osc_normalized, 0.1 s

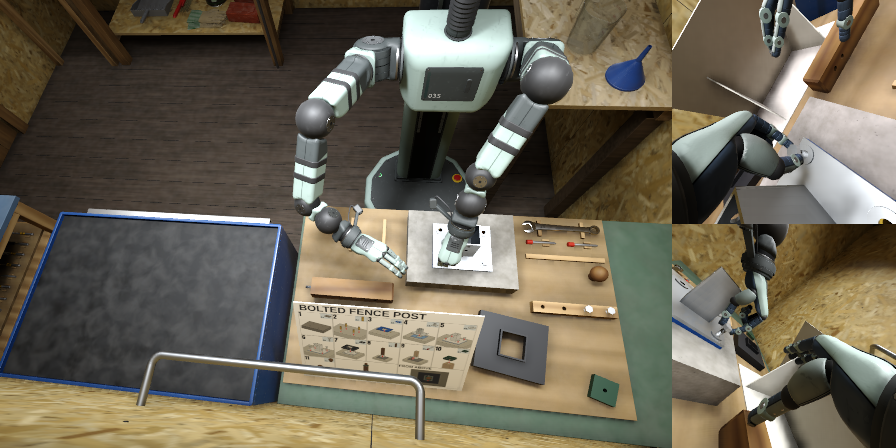R 589 -135 145, 31 53 -79, 39 68 62, 81, tips 13 -10 103, 18 89 104, 3 90 105, -11 90 102. L 556 7 111, -2 1 -100, -96 27 3, 6, tips 15 -26 104, 14 -50 106, 6 -38 52, -8 -36 46. Base. Camera 889 -161 1136, -38 -12 -92, -10 99 -9

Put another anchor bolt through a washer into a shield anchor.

[0.000, 0.000, 0.000, 0.000, 0.000, 0.000, -1.00, 0.000, 0.000, 0.000, 0.000, 0.000, 0.000, 0.000, 0.000, 0.000, 0.000, 0.000, 0.000, -0.001, 0.000, -0.006, 0.000, 0.000, 0.000, 1.00, 0.000, 0.000, 0.000, 0.000, 0.000, 0.000, 0.000, 0.000, 0.000, 0.000, 0.000, 0.000, 0.000, 0.000, 0.000]
